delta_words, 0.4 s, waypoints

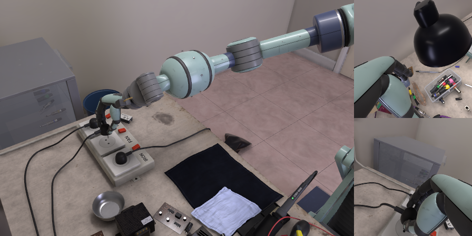R -206 592 670, -32 94 -14, -68 -12 73, 24, tips 15 26 124, 24 64 125, 6 65 125, -10 42 56. L 512 412 33, 0 100 0, 79 0 61, 96, tips 15 12 123, 21 -106 124, 4 -106 125, -13 -107 122. Camera 704, 1 64 77, 100 -1 0

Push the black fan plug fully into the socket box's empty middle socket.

R left 5 down 20 away 8 cw 2 close 15t504533487i497482493m499482492r500499501 L right 0
